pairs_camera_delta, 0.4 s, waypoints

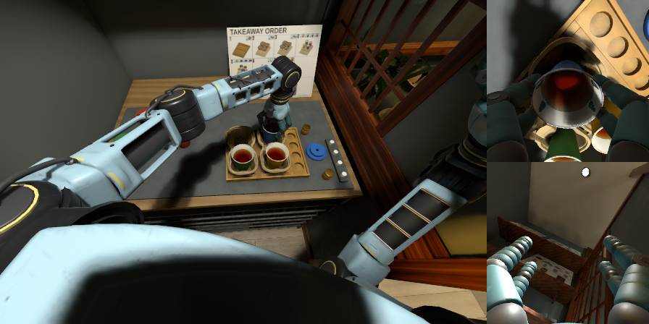R 311 -115 135, -29 -63 -72, 91 5 -41, 85, tips 18 -50 131, 19 50 131, -19 50 131, -19 -50 131. L 113 -132 661, 0 50 87, 75 57 -33, 56, tips 19 35 131, 19 -37 131, -19 -37 131, -19 36 131. Base. Head 17 60. Camera 1470, 0 -50 -87

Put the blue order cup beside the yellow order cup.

R: position x=+0 y=+0 z=+0 rotation rx=+0.0 ry=+0.0 rz=+0.0 grip=+1 index index_x=+0 index_y=+0 index_z=+0 middle middle_x=+0 middle_y=+0 middle_z=+0 ring ring_x=+0 ring_y=+0 ring_z=+0 | L: position x=+0 y=+5 z=+10 rotation rx=+0.4 ry=-0.2 rz=-0.4 grip=-15 thumb thumb_x=+0 thumb_y=-7 thumb_z=-1 index index_x=+1 index_y=+10 index_z=-1 middle middle_x=+1 middle_y=+11 middle_z=-1 ring ring_x=+1 ring_y=-9 ring_z=-1 | base forward=+0 left=+0 turn_left=+0.0
